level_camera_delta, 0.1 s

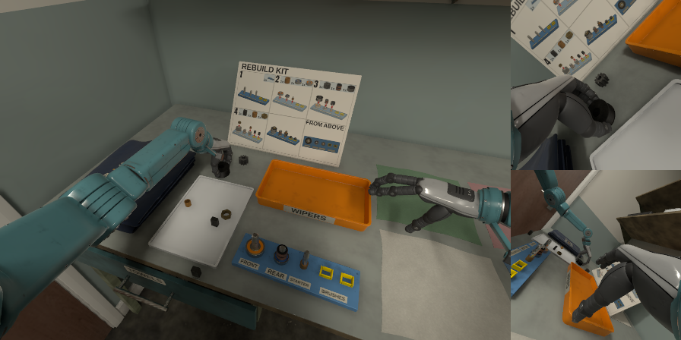R 295 406 336, -49 82 31, -69 -57 44, 96, tips 15 -12 123, 21 106 124, 4 106 125. L -110 524 609, 0 100 0, -41 0 -91, 45, tips 15 -16 124, 21 -76 125, 4 -76 125. Base. Head 20 41. Camera 546, 0 66 75, 100 0 0

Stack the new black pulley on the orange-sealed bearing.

R500500500t500500500i500500500 L500500500500500500485t502466491i499522494m501514496 B500500500
